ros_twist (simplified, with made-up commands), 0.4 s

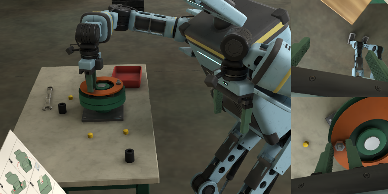R 551 -206 137, 0 -1 -100, -63 -78 0, 25. L 362 393 250, 0 0 -100, 0 -100 0, 110. Base. Camera 993 1224 817, -38 -82 -44, -90 43 -2

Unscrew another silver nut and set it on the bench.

right_twist: {linear: {x: 0.000, y: 0.000, z: 0.001}, angular: {x: -0.01, y: 0.00, z: -1.74}}
right_gripper: {position: 0.025}
left_twist: {linear: {x: 0.000, y: 0.000, z: 0.000}, angular: {x: 0.00, y: 0.00, z: 0.00}}
left_gripper: {position: 0.110}
cmd_vel: {linear: {x: 0.000, y: 0.000}, angular: {z: 0.000}}
